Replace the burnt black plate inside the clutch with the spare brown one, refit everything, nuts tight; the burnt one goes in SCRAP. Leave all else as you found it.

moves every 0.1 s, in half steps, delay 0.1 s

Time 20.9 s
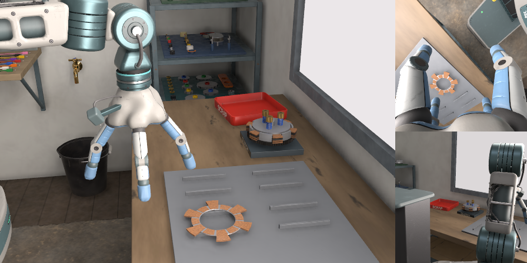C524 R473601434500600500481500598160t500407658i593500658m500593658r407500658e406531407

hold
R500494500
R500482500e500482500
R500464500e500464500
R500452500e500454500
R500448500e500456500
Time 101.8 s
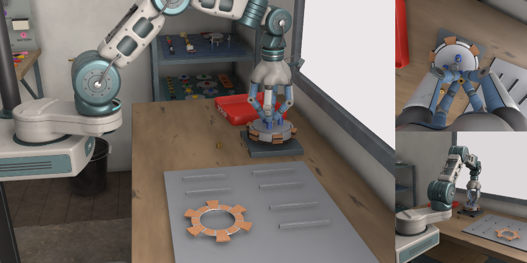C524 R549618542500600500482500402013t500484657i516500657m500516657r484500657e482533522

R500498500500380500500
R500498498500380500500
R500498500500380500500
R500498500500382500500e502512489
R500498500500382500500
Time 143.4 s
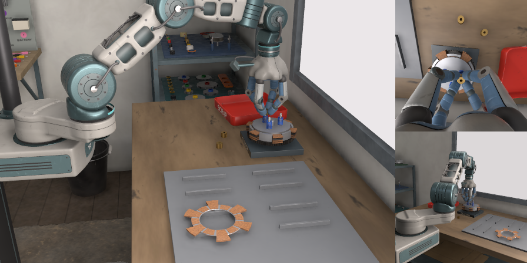C524 R548618553500600500545500589013t500484657i516500657m500516657r484500657e483540523

R498498498500386500500
R500498498500386500500
R500498498500384500500
R500498498500384500500
R500498500500386498500
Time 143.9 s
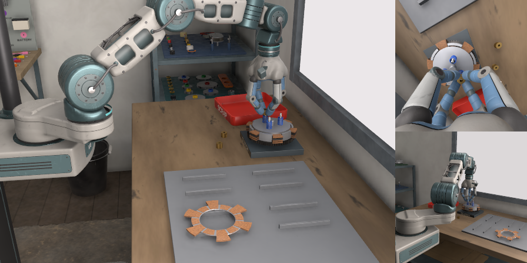C524 R548618553500600500444500583013t500484657i516500657m500516657r484500657e483542522

R500498500500386498500
R500498500500386500500e502512498
R500500500498394500500
R498498498500432500500
R500494500
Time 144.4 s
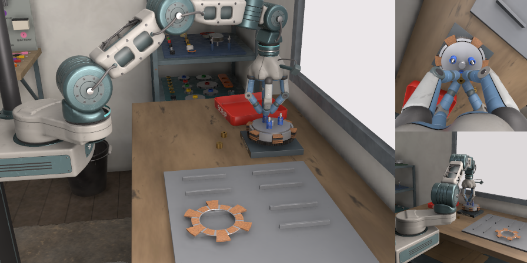C524 R548618553500600500400500499013t500484657i516500657m500516657r484500657e483544522

R500492500500496500500
R500494500t500508496i489500494m499487493r513500493
R500496500
hold
Rm499487494r513499494
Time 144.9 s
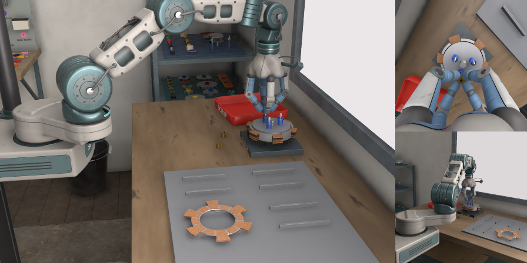C524 R548617553500600500400500494013t500484657i517500657m500516657r484500657e483544522

hold
hold
hold
hold
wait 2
R500484500
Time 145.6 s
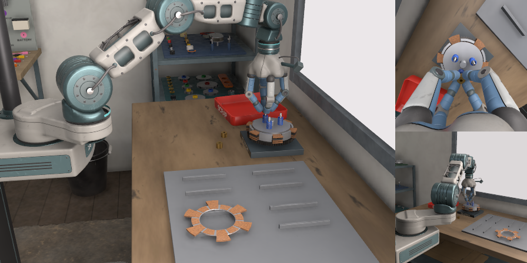C524 R548617553500600500400500494013t500484657i517500657m500516658r484500658e483544522

R498468498500502500500
R490466492500516500500
R478472485500534500500
R454484471500564500500
R433496460500592500500t500510495i487499493m499485492r515499492
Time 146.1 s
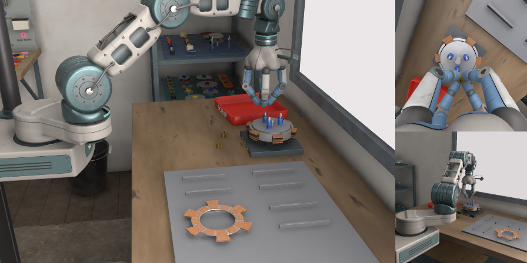C524 R544610551500600500401500512013t500484657i517500657m500516658r484500658e480540520

R416508447500610500500t500511495i485499493m499483491r517499491e430458444
R409520443500616500500t500512494i484499492m499481490r519499490
R414534446500614502500m499481490r519499490
R424546454500604502500i484499491m499481490r518499490
R447556467500578502500i484499491m499481490r518499490
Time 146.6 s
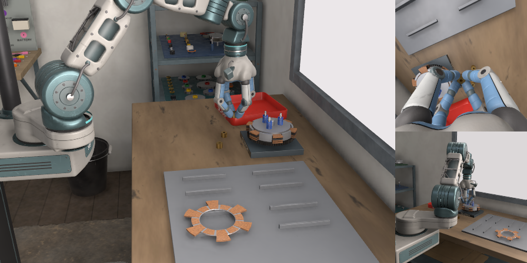C524 R522615537501600500457500590013t500484657i517500657m500516658r484500657e462529507

R466562479500550502500
R486566491500524502500
R497566497
R500562498
R500556500
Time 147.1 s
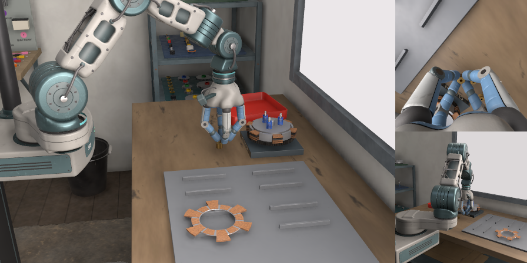C524 R516632533500600500488500599013t500484657i516500657m500516658r484500657e460530505

R500546500e512522506
R500534500e507518503
R500518500t500510495i487499493m499484492r516499491
Rt500508496i489499494m499487493r513499493
Rt500509496i488499494m499486493r514499493
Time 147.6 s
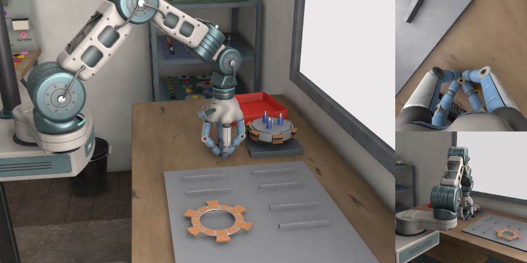C524 R516641533500600500487500599013t500484657i517500657m500516658r484500657e464534506

Rt500510495i486499493m499484492r516499492
Rt500508496i489499494m499487493r513499493
Rt500503499i496500498m500496498r504500498
Rt500499500i501500500m500501500r499500500
Rt500497500i503500500m500503500r497500500
Rt500495500i505500500m500505500r495500500
R500502500t500492500i508500500m500509500r491500500
Ri506500500m500510500r490500500
Rt500494500i503500500m500509500r491500500
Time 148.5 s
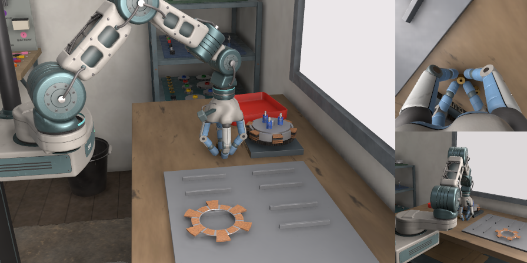C524 R516642533500600500487500599026t500477657i524500657m500522657r478500657e464535506

R500498500m500507500
R500482500i501500500m500503500
R500460500t500505498i494500497m500492497r508500497
R500438500t500511496i487500494m500483494r516500494
R502426502t500501500i499500500m500499500r501500500
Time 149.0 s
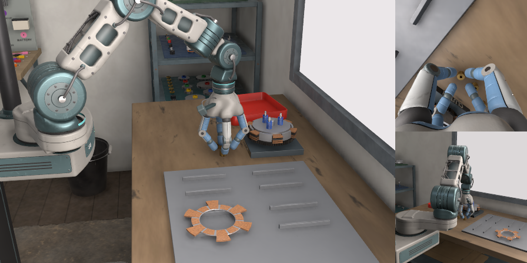C524 R516636533500600500487500599030t500475656i523500656m500525656r475500656e462533506

R512420506t500502500i496500499m500497499r503500499
R525418511t500497501i504500502m500504502r496500502
R550426521t500504498i496500498m500494498r506500498
R575436530t500499500i502500501m500502501r498500501
R595456538t500503499i495500498m500495498r505500498
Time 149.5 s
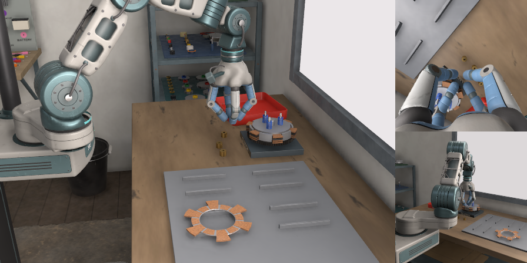C524 R524615536500600500487500599021t500479655i518500654m500519654r481500654e461528505

R604474542t500496503i507500504m500506503r494500503e581548549
R600492543i507500503e581558551
R587502538t500496502i507500503
R562508527
R538510516
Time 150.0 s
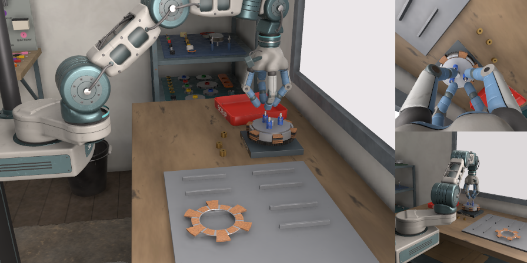C524 R548610546499600500487500599029t500475657i524500657m500524657r476500657e481539517

R518506506
hold
hold
R500500500
Ri501500501m500501500
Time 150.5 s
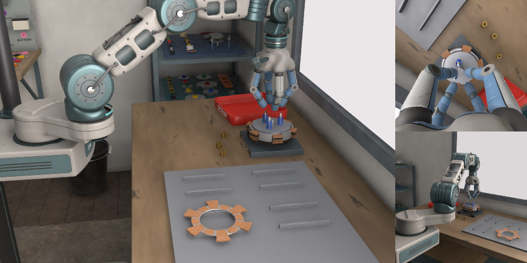C524 R551611548500600500487500599030t500475657i525500657m500524657r475500657e485543520

Rt500490503i514500504m500511503r486500504
Rt500471506i545500506m500532507r462500507
Rt500452505i575500495m500547505r420500493
Rt500448498i574500484m500557497r419500481
Ri551500481m500542494r447500481
Rt500478494m500525494r476500486
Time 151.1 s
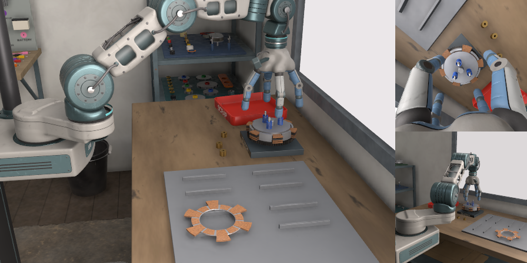C524 R551611548500600500487500599121t500428663i590500659m500569664r407500658e485543520

Ri515500490r486500490
Ri509500493r490500492
R500502500t500504499i509500493m500496499r492500494
R500514500t500503501i505500496m500495501r497500497
R500528500t500504500i504500497m500497500r498500498
